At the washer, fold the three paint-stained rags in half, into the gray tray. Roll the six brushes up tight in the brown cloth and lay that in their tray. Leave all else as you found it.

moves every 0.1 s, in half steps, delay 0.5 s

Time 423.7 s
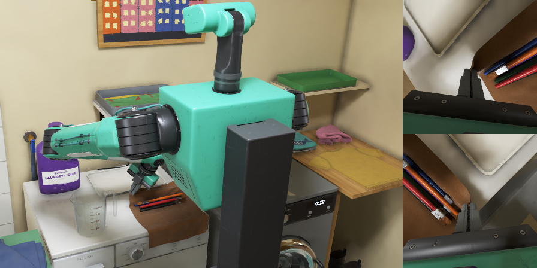C522 R489733688464589527509475596003e594653691 L443734661456587522581549468002e396656598

R509504482520494504500 L506504486514508510500
R509506482520494504500 L506506486513508508500
R509508482520496502500e498516492 L508504485513508508500e503502501
R509506482521496501500 L508504485513510508500
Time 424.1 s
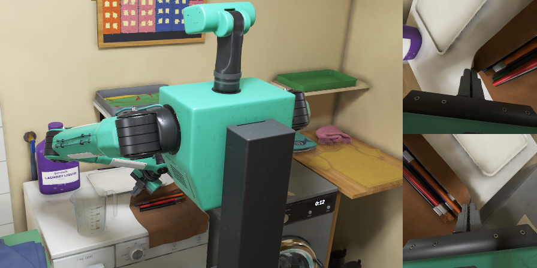C522 R491732685457583536506463593003e598656689 L444734658449581530576558472002e397657598

R507504483521496501500 L506504486513510508500
R507506483521496501500 L506506486511510507500
R508508485521496500500 L506506487511512507500
R508512485520496498500 L506508487511512509500
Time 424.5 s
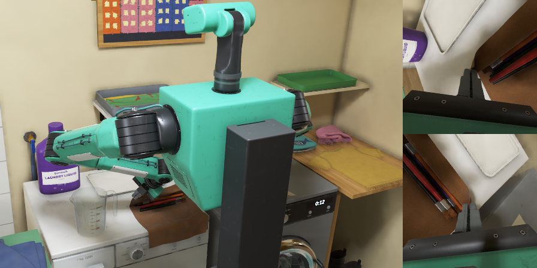C522 R493733682454576546504450587003e600660687 L446735655446574541570566474002e398659597

R508512487520498498500 L505508488511514509500
R506512487520498496500 L505510490509514508500
R506512487518498496500 L505508490508514506500
R503508491514500498500 L503506491506510504500
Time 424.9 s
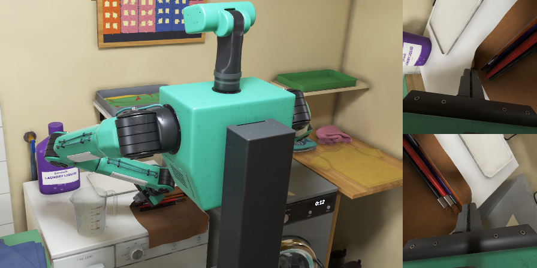C522 R495735678451567556502437578003e600665685 L447736653445566551564572475002e398660597

R504506492508500499500 L502504493503506503500
R501502496504500499500
hold
hold
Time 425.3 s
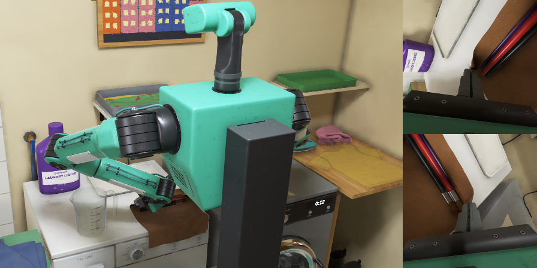C522 R496738676452560564499427568003e598670682 L449739651447559561557578474002e399662596

hold
hold
R501498497 L499498498503500501500
hold
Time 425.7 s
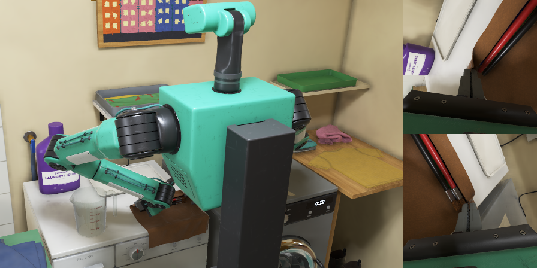C522 R497739675452557567498423564003e597672681 L449740650449557564555579474002e399663596

R501498497500498500500 L501498497500502500500
R499498498502494499500 L501496497499502503500
R500496500503490501500 L499496498497504505500
R500496500503486501500e511480509 L499496498496508506500e501486510
R501496497503482501500 L501496497496510508500
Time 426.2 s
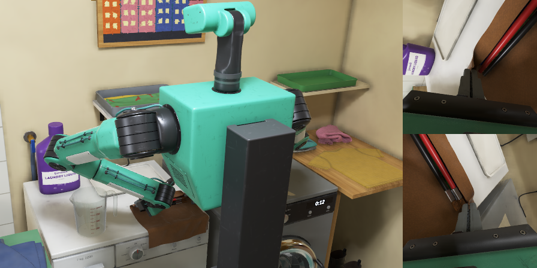C522 R497739675452557567498423564003e597672681 L449739650449556565555580474002e399663596

R501496497503480501500 L501496496496510508500
R501494497503478501500 L501496497496508508500
R499494498503478501500 L499496498494508508500e497500497
R501496496503480501500 L501496496494510508500
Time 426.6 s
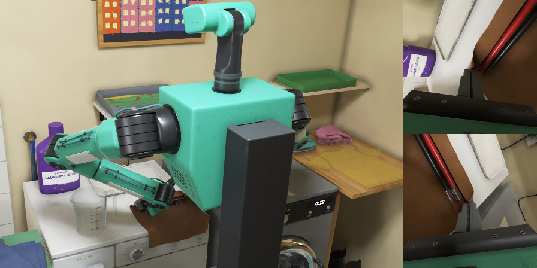C522 R497739675448556565495423563003e598671681 L449739650449556565552580472002e399662596

R499494498503480501500 L501496496496510508500e492504488
R499494498503478501500 L499494498496510508500e492504488
R501496497503480501500 L501496496494510508500e492506488
R501496497503480501500 L501494497496510508500e495504491
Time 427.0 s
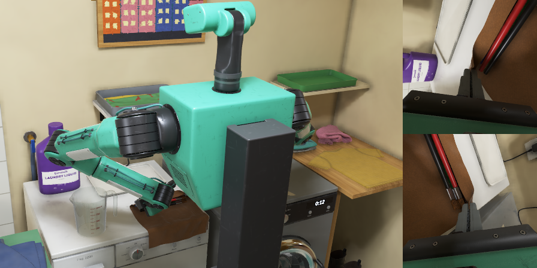C522 R497738675439555557486421560003e602666683 L449738650451556567546582465002e399660598

R501494497503480501500 L501496497496508508500e495504491
R501496497503484501500 L499496498496506508500
R501496496502490499500 L499498496497504505500
R499496498502494499500
